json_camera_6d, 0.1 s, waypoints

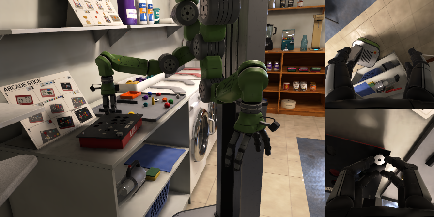R -264 13 1376, 5 96 29, -6 -29 96, 19, tips 18 -18 146, 18 18 146, -18 8 143, -18 -8 143. L 266 150 840, 5 96 29, -81 21 -55, 126, tips 18 74 147, 18 -74 147, -18 -74 147, -18 74 147. Base. Camera 477, -5 -96 -29
{"right": {"position": [-0.264, 0.013, 1.376], "rotation": [-0.997, 0.067, -0.046, -0.064, -0.289, 0.955], "gripper": 0.019, "thumb": [0.018, -0.018, 0.146], "index": [0.018, 0.018, 0.146], "middle": [-0.018, 0.008, 0.143], "ring": [-0.018, -0.008, 0.143]}, "left": {"position": [0.266, 0.150, 0.840], "rotation": [0.583, 0.211, -0.785, -0.811, 0.208, -0.546], "gripper": 0.126, "thumb": [0.018, 0.074, 0.147], "index": [0.018, -0.074, 0.147], "middle": [-0.018, -0.074, 0.147], "ring": [-0.018, 0.074, 0.147]}, "base": [0.000, 0.000, 0.000]}

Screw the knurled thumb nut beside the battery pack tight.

{"right": {"position": [-0.268, 0.017, 1.365], "rotation": [-0.808, -0.139, 0.572, 0.587, -0.264, 0.765], "gripper": 0.003, "thumb": [0.018, 0.002, 0.138], "index": [0.018, -0.010, 0.134], "middle": [-0.018, -0.009, 0.135], "ring": [-0.018, 0.010, 0.135]}, "left": {"position": [0.266, 0.151, 0.839], "rotation": [0.576, 0.212, -0.789, -0.816, 0.208, -0.540], "gripper": 0.126, "thumb": [0.018, 0.074, 0.147], "index": [0.018, -0.074, 0.147], "middle": [-0.018, -0.074, 0.147], "ring": [-0.018, 0.074, 0.147]}, "base": [0.000, 0.001, 0.001]}
